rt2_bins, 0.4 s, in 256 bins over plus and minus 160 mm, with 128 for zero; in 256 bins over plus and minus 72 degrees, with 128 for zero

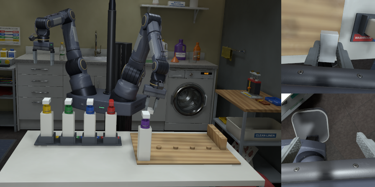R 307 -259 356, 0 0 -100, 0 -100 0, 110. L 325 428 182, 9 -16 -98, 48 -85 19, 30. Base. Camera 1868 1034 635, -90 -38 -22, -40 91 5

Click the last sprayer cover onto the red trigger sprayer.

0 128 128 128 128 128 128 0 171 61 167 123 125 128 255 128 128 128
